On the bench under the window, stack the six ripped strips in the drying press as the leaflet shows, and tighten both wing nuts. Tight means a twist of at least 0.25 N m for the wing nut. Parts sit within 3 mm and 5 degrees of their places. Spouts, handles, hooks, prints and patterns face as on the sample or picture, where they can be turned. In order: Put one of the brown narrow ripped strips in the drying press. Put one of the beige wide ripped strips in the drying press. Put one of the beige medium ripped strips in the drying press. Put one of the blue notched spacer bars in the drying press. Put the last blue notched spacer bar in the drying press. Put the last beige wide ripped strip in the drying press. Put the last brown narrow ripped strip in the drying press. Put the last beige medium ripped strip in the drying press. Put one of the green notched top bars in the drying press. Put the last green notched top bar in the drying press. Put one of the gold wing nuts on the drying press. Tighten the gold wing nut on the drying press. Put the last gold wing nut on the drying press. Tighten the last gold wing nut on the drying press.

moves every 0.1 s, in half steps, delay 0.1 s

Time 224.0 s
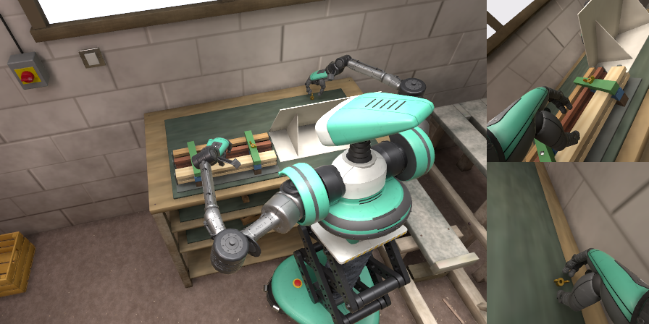C549 R573769593500600499413500550033t515523625i524571626m507572625r490540566l478539560e650718519 L466746468502596529474529408042t515482625i524424625m506425625r490459566l478461559e479710351

Re497500500 L449510446513468493500
L454512450513470493500
L461510460510476496500
L473506474507484498500
L484504485504490498500
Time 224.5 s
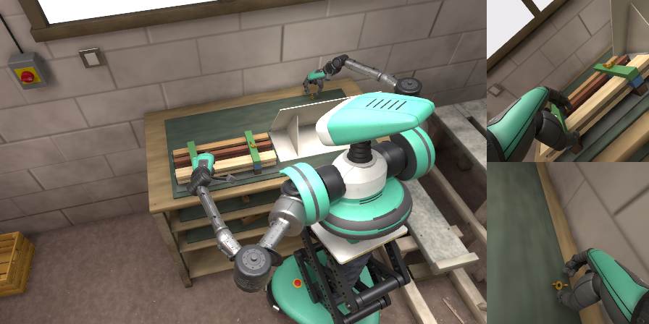C549 R572769593501600500413501550033t515523625i524571626m507572625r490540566l478539560e648718520 L454749455498592540501540408042t515482625i524424625m506425625r490459566l478461559e493711341

hold
hold
hold
R503506503
R504514504499498501500
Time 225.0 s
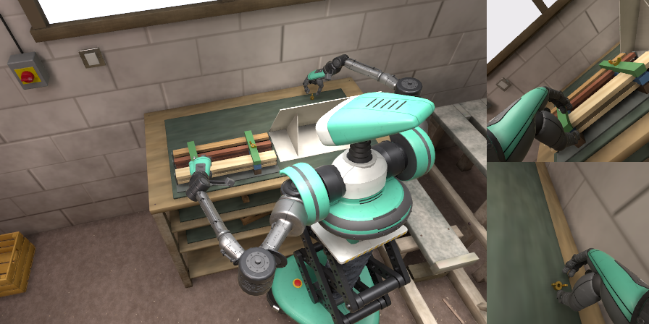C549 R572769594501600500413500550033t515523625i524571626m507572625r490540566l478539560e648717520 L452749454497591541506542409042t515482625i524424625m506425625r490459566l478461559e494712340

R503522503
R501526501500498500500
R501526501
R501526501
R500520500501500501500
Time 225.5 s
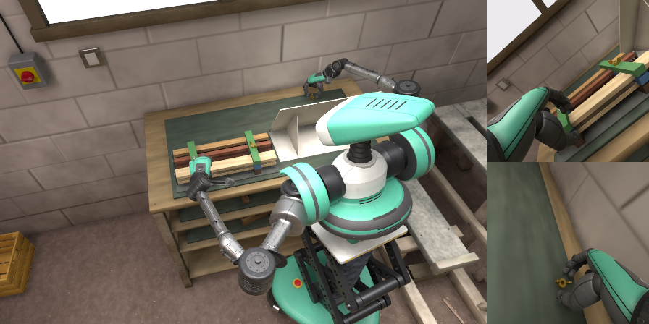C549 R573775594501600500412500548033t515523625i524571626m507572625r490540566l478539560e648720520 L452749454497591541506541409042t515482625i524424625m506425625r490459566l478461559e494712340

R500514500
R501508499
hold
Rt500504499i500495499m500498500
Rt500510499i500490499m500492500
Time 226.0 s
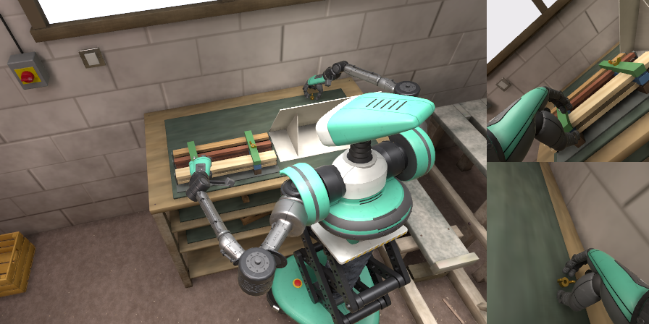C549 R573777594500600501412499548033t515523625i523571626m507572625r490540566l478539560e648722520 L452749454497591541506542409042t515482625i524424625m506425625r490459566l478461559e494712340

Rt500513500i500487500m500488500
Ri500495500m500488500
Rt500506500i500495500m500495500
Rt500506499i500498500 L499500501
Rt500511497i499494499m500498499r500500499l501501499
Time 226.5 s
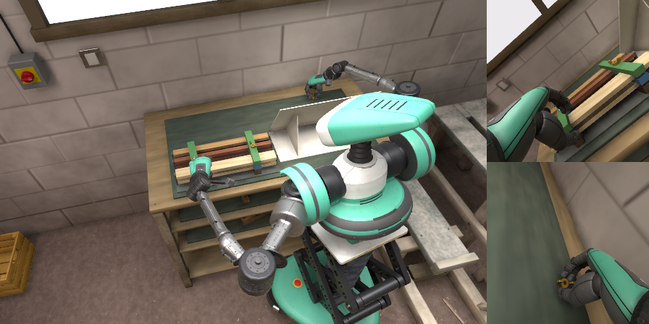C549 R573777594500600501413500548016t515528626i524560626m507559625r490540566l478539560e648722520 L452749453497591541506542409042t515482625i524424625m506425625r490459566l478461559e494712340

Rt501518495i499492498m499494498r500500497l501500497
Rt501520494i499492497m499493497
Rr500500497l501500497
Rt502517495r500500497l501501497
Rt502516495
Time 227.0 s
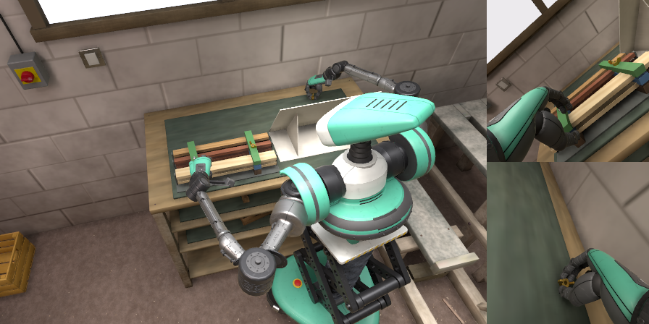C549 R573777594500600501412500548009t515532625i524556625m506558625r490540563l479539557e648722520 L452749453497591541506542409042t515482625i524424625m506425625r490459566l478461559e494712340

Rt502515495m500495498r500500497l500500498
Ri499495498r500500497l500500498
R499502501t501514496m500496498l500500498
R499496501r500501497l500501498
R497486500m500495498l500501498
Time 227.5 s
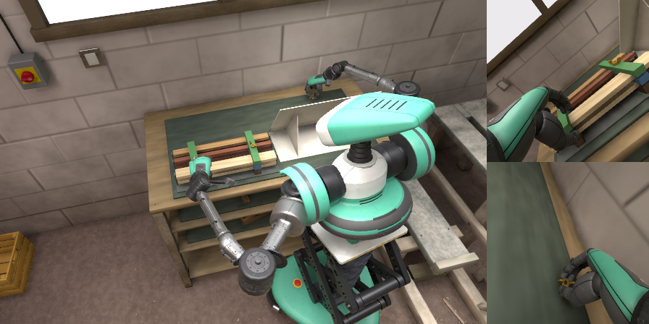C549 R573777594500600501412500548009t515532625i524556625m506558625r490540559l479540553e648722520 L452749453497591541506541409042t515482625i524424625m506425625r490459566l478461559e494712340

R499472499i498494498
R496456490501496499500
R488442480503492497500r500501499l500501499e503468497
R479432467504486496500
R472426454506482494500
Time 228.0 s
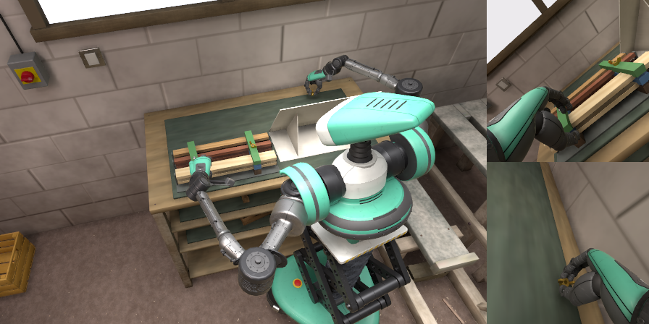C549 R571768592501600502411500545009t515533624i524557625m506559625r490541557l478541551e648718520 L452749454497591541506541409042t515482625i524424625m506425625r490459566l478461559e494712340

R468424441507476490500t501512497r499501499
R462418436508474491500
R460418434508474491500
R462418433507474490500t501511497r500501500e489456495
R459420433507472490500i499494498m500495498
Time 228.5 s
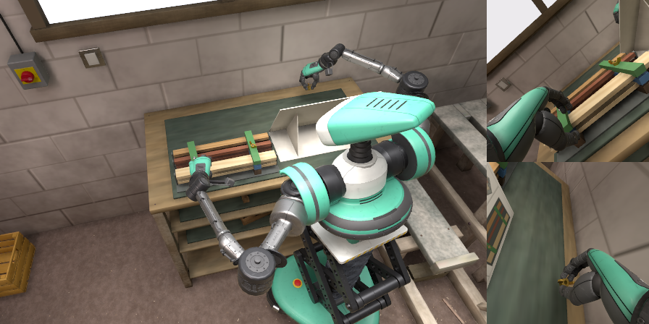C549 R563748577507599510404505526010t515533625i523557625m506558625r490542556l478542551e649709518 L452749454497591541506541409042t515482625i524424625m506425625r490459566l478461559e494712340

R457420432505472491500t501510497i499495498
R456422433504472493500t501509497
R455422435503472494500m500496498
R455424435501472496500i499495499
R452424435501472496500t501512497m500495498e457462493
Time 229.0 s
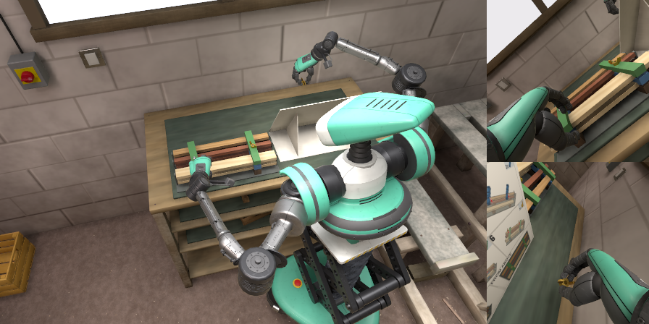C549 R552728561511598517401510502010t515532625i524557625m506558625r490543556l478542551e643700517 L452749454497591541506541409042t515482625i524424625m506425625r490459566l478461559e494712340

R455428437500472497500t501514496i499493498m499494497e455464493
R459434444498474496500e454468490
R469450457500480497500t501512496
R479468469500488497500t501511497i498494498m500495498
R488480483500494500500
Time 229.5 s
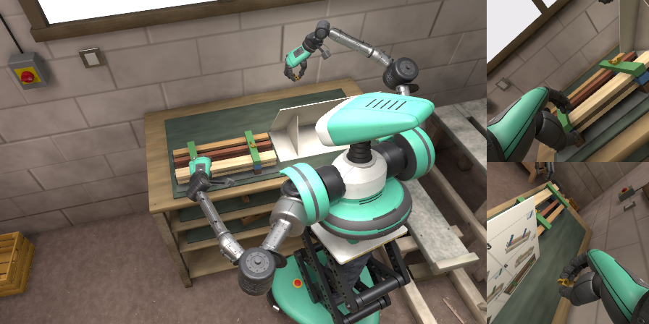C549 R542712547510598520403514481009t515533624i524556625m506558625r490543556l478542551e632692515 L452749454497591541506541409042t515482625i524424625m506425625r490459566l478461559e494712340

hold
Rt501511497
Rt501510497i499494498
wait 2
B500503499
B499509498
